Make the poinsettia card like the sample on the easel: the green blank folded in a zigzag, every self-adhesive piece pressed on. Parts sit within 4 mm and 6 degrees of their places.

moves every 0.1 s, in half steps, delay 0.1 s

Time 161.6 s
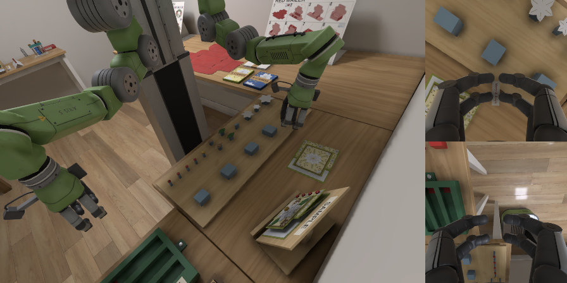C542 R406602312502600502429500570022t518481631i518519630m482519631r482481630e419557384 L542617386475597508529500596005t519511630i518490629m482488630r482512630e514565447

L516498470498586501500
L515500468498588501500
L515500468499586498500
L514500470499586498500
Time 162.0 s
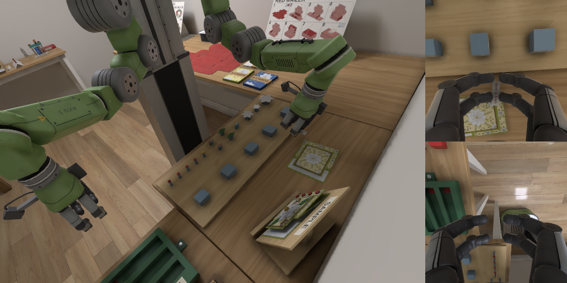C542 R406602312502600502429500571022t518481631i518519630m482519631r482481630e419557384 L546617379484596521581500558005t519511630i518490629m482488630r482512630e518564434

L514498470499588498500
L514498470497588499500
L514498470497588499500
L514500470500588500500
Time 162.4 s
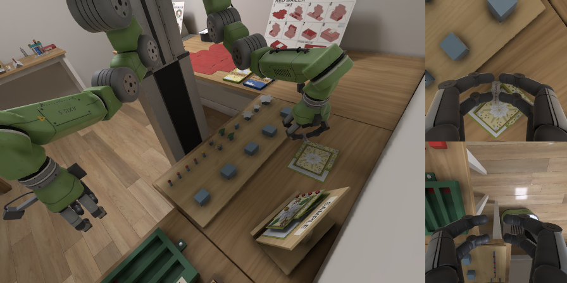C542 R406602312502600502429500571022t518481631i518519630m482519631r482481630e419557384 L549617372501597526600500497005t519511630i518490629m482488630r482512630e517567426

L513500473500584500500
L512500478499572498500
L509500487499554498500
L504500494498530501500
